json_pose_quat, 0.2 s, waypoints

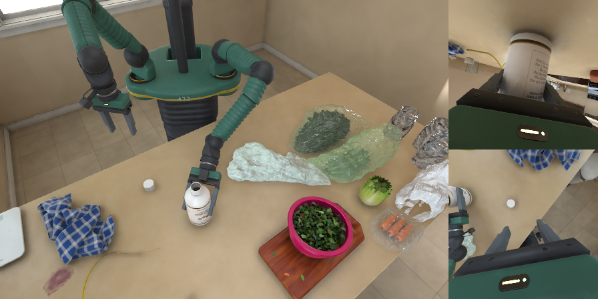R 495 -196 276, 0 0 -100, -26 -97 1, 68. L 722 46 82, 88 -29 -38, 32 95 0, 84. Base. Camera 1144 103 875, -66 6 -75, 9 100 0
{"right": {"position": [0.495, -0.196, 0.276], "rotation": [0.003, 0.991, -0.131, 0.000], "gripper": 0.068}, "left": {"position": [0.722, 0.046, 0.082], "rotation": [0.550, 0.135, 0.819, -0.089], "gripper": 0.084}, "base": [0.000, 0.000, 0.000]}

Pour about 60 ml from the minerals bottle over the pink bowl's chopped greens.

{"right": {"rotation": [0.001, 0.991, -0.131, 0.000]}, "left": {"position": [0.724, 0.048, 0.083], "gripper": 0.074}, "base": [0.000, 0.000, -0.001]}
